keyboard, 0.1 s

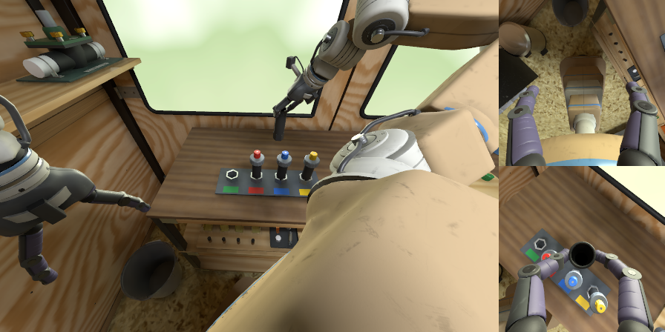R 106 261 508, -33 82 46, 80 -2 60, 30, tips 0 -23 146, 0 23 146. L -254 289 115, 0 100 0, 62 0 79, 126, tips 0 75 146, 0 -74 147. Base. Head -52 45. Camera 542, 0 71 70, 100 0 0

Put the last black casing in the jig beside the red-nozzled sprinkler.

R> a22 s6 q4 x15
